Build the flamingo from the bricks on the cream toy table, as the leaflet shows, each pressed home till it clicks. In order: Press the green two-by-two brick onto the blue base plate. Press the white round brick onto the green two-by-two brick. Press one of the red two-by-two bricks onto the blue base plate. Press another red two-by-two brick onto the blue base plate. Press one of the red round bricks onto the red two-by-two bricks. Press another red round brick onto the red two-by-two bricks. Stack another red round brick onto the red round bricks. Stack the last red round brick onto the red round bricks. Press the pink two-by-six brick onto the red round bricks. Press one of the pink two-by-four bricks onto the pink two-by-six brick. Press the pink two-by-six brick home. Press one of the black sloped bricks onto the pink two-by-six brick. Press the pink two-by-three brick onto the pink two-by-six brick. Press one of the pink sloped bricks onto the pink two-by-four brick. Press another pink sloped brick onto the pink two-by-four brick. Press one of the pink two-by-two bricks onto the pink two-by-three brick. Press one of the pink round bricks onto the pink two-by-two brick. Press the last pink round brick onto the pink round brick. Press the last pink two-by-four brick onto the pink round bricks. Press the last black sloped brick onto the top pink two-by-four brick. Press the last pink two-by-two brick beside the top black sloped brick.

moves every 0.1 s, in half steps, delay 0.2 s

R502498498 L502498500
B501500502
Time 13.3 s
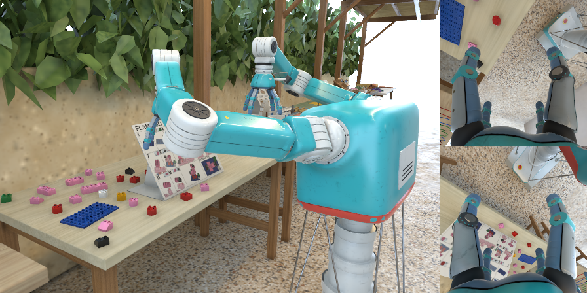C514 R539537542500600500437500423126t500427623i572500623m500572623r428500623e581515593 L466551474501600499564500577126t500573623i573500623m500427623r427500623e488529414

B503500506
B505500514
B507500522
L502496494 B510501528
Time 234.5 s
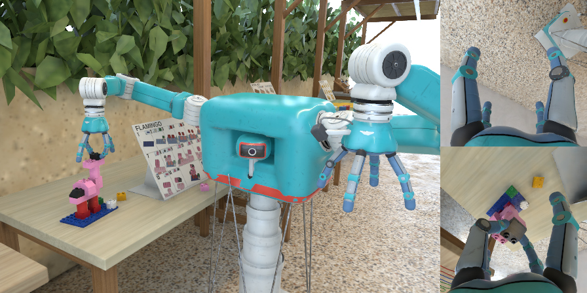C514 R402571510498600497593501464025t500482622i576500621m500520622r424500622e407520584 L566551385501600501422500562126t500573623i573500623m500427623r427500623e625530408

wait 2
R500500500t500519490m500473484
R500500498t500507497m500490496
R500500498t500499500m500501500
R500498500t500498500m500501500
R500496500t500497500m500502500
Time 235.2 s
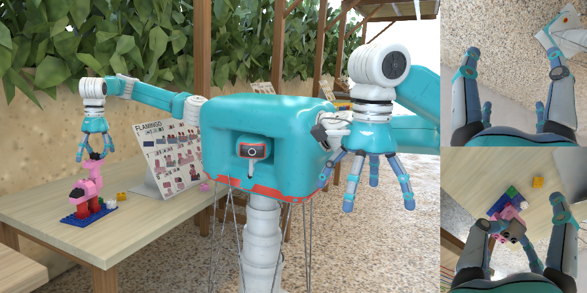C514 R402571510498600497593500464026t500481622i576500621m500521622r424500622e407521584 L565551384501600501422500562126t500573623i573500623m500427623r427500623e625530408

R500490500t500500499m500499500
R500470502t500495500i504500498m500504500r496500498
R498448502t500492500i510500495m500508500r489500494
R488430501t500492501i512500494r485500491
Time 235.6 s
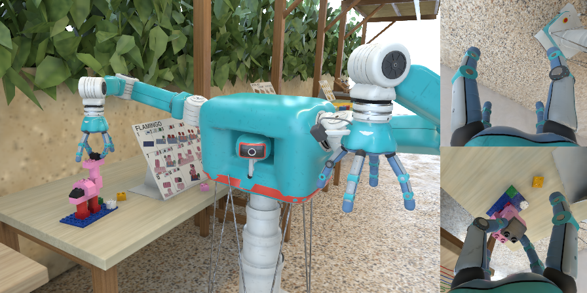C514 R402571510499600497593500464031t500478622i576500621m500523622r424500622e407520584 L565551384501600501422500562126t500573623i573500623m500427623r427500623e625530408

R478422499t500495501i514500491
R472418500i511500492m500502501r491500493
R472418502r494500495
R474424501t500499500i504500496r495500496
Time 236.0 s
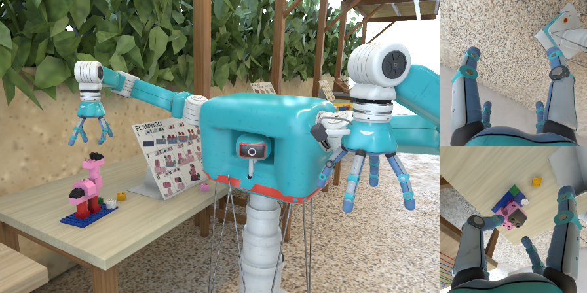C514 R399557510498600497593500464046t500470623i588500615m500530623r411500614e408518582 L565551384501600501422500562126t500573623i573500623m500427623r427500623e625530408

R478440501i502500498
R486466501
R496488500
hold
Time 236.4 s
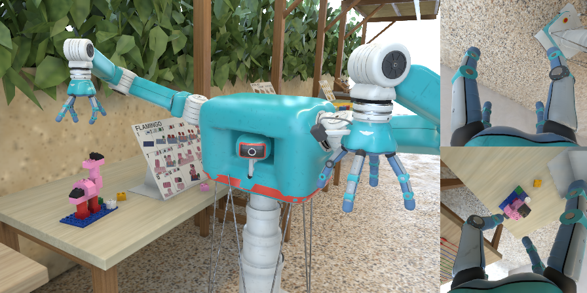C514 R393541510499600497593500464048t500469623i595500609m500531623r404500609e407515578 L565551384501600501422500562126t500573623i573500623m500427623r427500623e625530408

hold
B500500499
B499500494
B497500487
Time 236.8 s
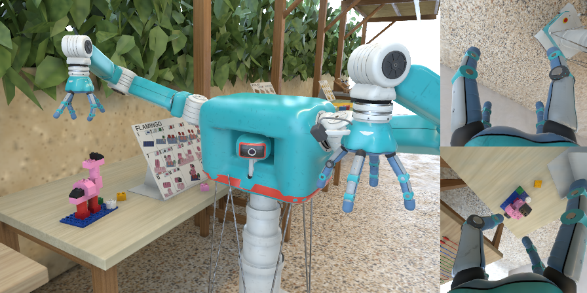C514 R393540510498600497593500464048t500469623i596500609m500531623r404500609e407514577 L565551384501600501422500562126t500573623i573500623m500427623r427500623e625530408

B495500479
R502496506 L502496504 B494499472
B493498465
L498498500 B492498459
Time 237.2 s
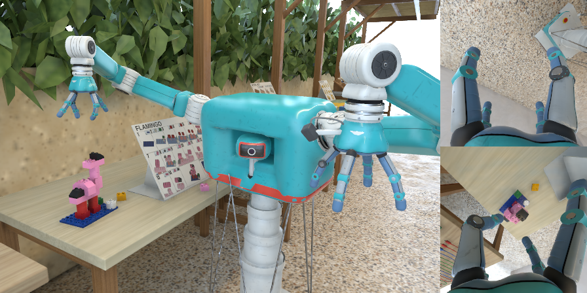C514 R393540517498600497592501460048t500469623i596500609m500531623r404500609e410514582 L561551385501600501424500565126t500573623i573500623m500427623r427500623e623529406

B490497453
B489495446
R502496504 B488494438
L498498500 B486493429
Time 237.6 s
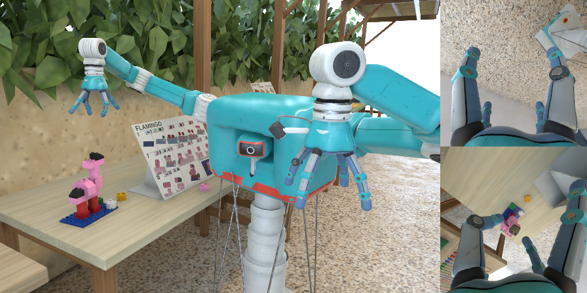C514 R396540535498600497587500450048t500469623i596500609m500531623r404500609e419515597 L548551385501600501432500573126t500573623i573500623m500427623r427500623e612530400

B485492420
L500498502 B485490412
R500498502 L498498502 B485489405
B485488397
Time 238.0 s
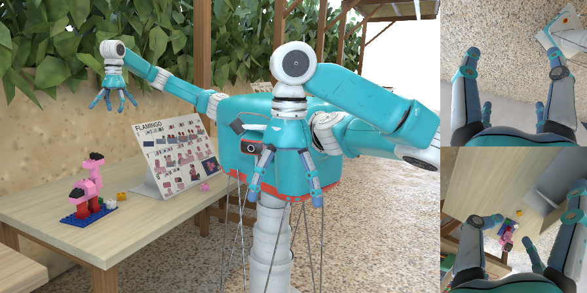C514 R405540562497600498577501437048t500469623i596500609m500531623r404500609e436514619 L530551390501600500445500583126t500573623i573500623m500427623r427500623e596530394

R500498502500502500500 B486486394
L498498500 B486484390
R502498502 L498498500500502500500 B485482389
B484481388
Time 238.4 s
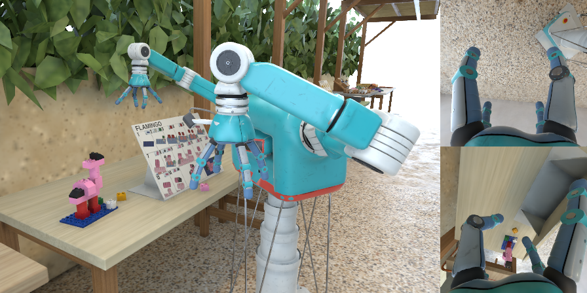C514 R421540596497600498561501421048t500469623i596500609m500531623r404500609e464515643 L506551400501600500464500593126t500573623i573500623m500427623r427500623e572530389

B484478388
B484476388
B483474389
B483472389
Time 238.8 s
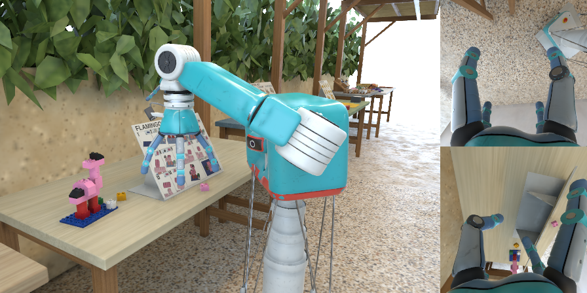C514 R447540628497600499540500408048t500469623i596500609m500531623r404500609e500515663 L480551417501600500489500599126t500573623i573500623m500427623r427500623e542530390

B484469393
R498498500 L500498500 B484467394
B484465396
B484463400
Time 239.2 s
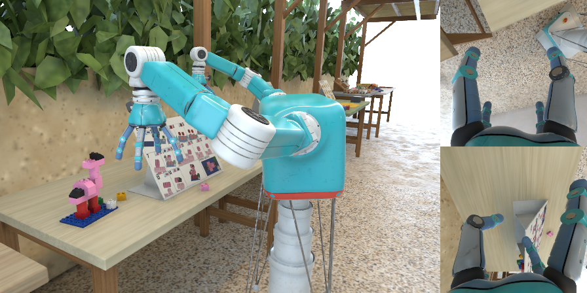C514 R478540651497600500517500401048t500469623i596500609m500531623r404500609e538515673 L460551439501600500513500599126t500573623i573500623m500427623r427500623e513530398

L502498500 B484460406
B485458409
B486457414
B486455419
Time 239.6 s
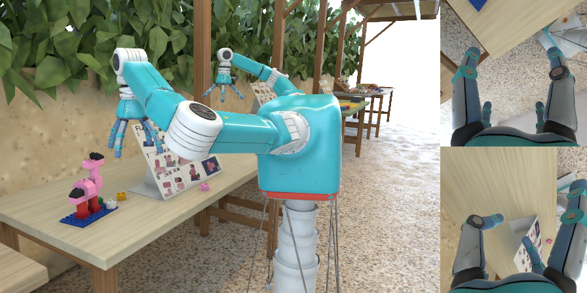C514 R508540665497600501496500400048t500469623i596500609m500531623r404500609e572515674 L447551461501600499533500594126t500573623i573500623m500427623r427500623e490530410

B487453426
B488452431
R500498502 B489450443
R496498498500498500500 L500498496500498500500 B490448454
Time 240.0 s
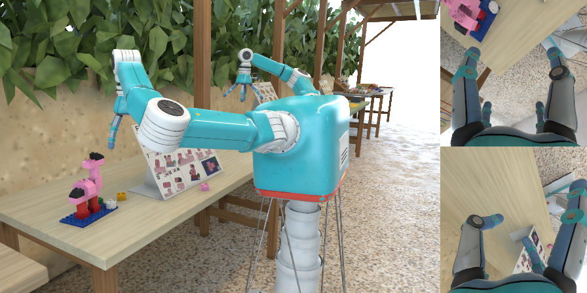C514 R533540672497600501479501402048t500469623i596500609m500531623r404500609e599515670 L438551481501600499549500587126t500573623i573500623m500427623r427500623e473530424

B492447456
B493446462
L502498502 B496445476
hold
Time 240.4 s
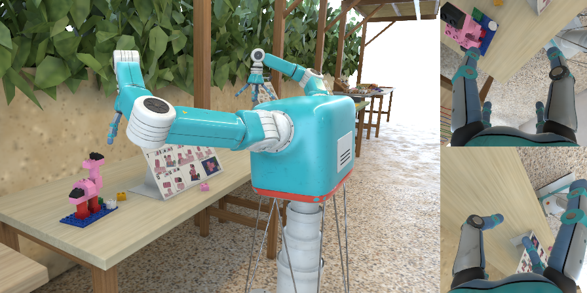C514 R546540674497600502471501404048t500469623i596500609m500531623r404500609e613515665 L436551491501600499556500583126t500573623i573500623m500427623r427500623e464530433

R504496500
R498500500
hold
L504496496
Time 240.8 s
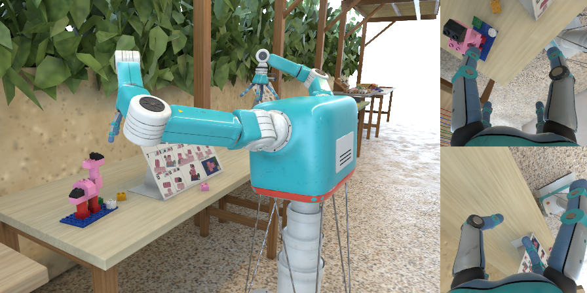C514 R551540675497600501469500405048t500469623i596500609m500531623r404500609e619515663 L435551495501600499558500582126t500573623i573500623m500427623r427500623e461530436

hold
hold
hold
hold
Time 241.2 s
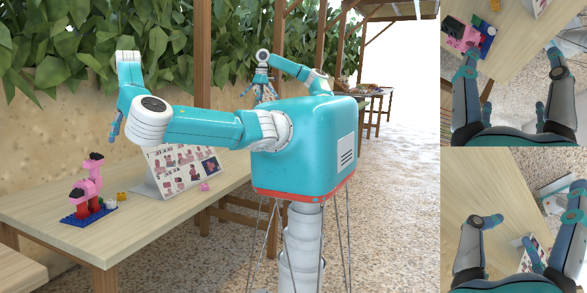C514 R551540674497600501469500405048t500469623i596500609m500531623r404500609e619515663 L436551494501600499558500582126t500573623i573500623m500427623r427500623e462530435

hold
Li501500499r499500499 B500500500
Li507500497r493500497
Li514500493r486500493
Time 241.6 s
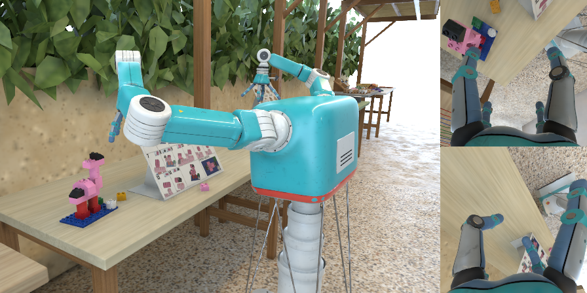C514 R552540674497600501468500405048t500469623i596500609m500531623r404500609e620515662 L436551495501600499558500581126t500573623i573500623m500427623r427500623e461530436

R486500497500496500500 L499498488500498500500i514500492r484500491
R482500497 L499502486i513500491r484500489
R502494498500500500500 L506494494i511500492
R514494501 L504494506i508500494r493500494
